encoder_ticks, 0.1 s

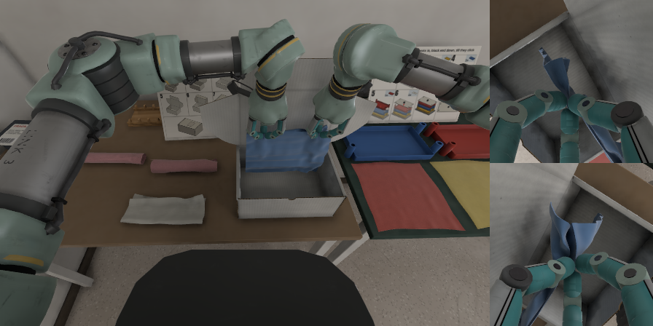R joints 90 42 -81 107 117 -113 -80, 537 -200 238, 24 0 -97, -97 -2 -24, 4, tips 0 -5 145, 10 7 147, -10 7 147. L joints 96 5 -89 88 -133 109 49, 533 -51 240, 25 1 -97, 97 3 25, 4, tips 0 5 145, 10 -8 147, -10 -8 147. Torso joints 395. Base. Head 0 50. Camera 104 -2 625, 64 0 -77, 0 -100 0
3077,2521,1126,3266,3380,761,1140,4,0,-5,145,10,7,147,-10,7,147,3145,2109,1032,3050,532,3291,2607,4,0,5,145,10,-8,147,-10,-8,147,395,0,0,2048,2049,2616

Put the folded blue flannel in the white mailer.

3039,2525,1134,3280,3317,785,1134,0,0,-1,143,10,6,146,-11,6,147,3122,2110,1017,3060,499,3267,2632,0,0,1,143,10,-6,146,-10,-6,146,395,0,0,2048,2048,2616
